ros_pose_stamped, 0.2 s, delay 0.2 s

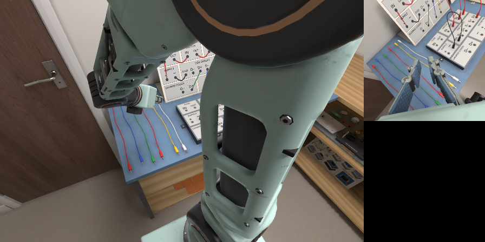R 468 -4 259, 55 -46 -70, -63 -77 1, 21. Base. Camera -9 103 684, 61 -27 -75, -41 -91 0
pose: {position: {x: 0.4682, y: -0.0040, z: 0.2593}, orientation: {x: 0.869, y: -0.309, z: 0.362, w: 0.133}}
gripper: {position: 0.0207}
base: {forward: 0.0000, left: 0.0000, turn_left: 0.000}

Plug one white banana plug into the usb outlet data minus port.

pose: {position: {x: 0.4749, y: -0.0055, z: 0.2572}, orientation: {x: 0.880, y: -0.277, z: 0.358, w: 0.143}}
base: {forward: 0.0000, left: -0.0004, turn_left: 0.000}
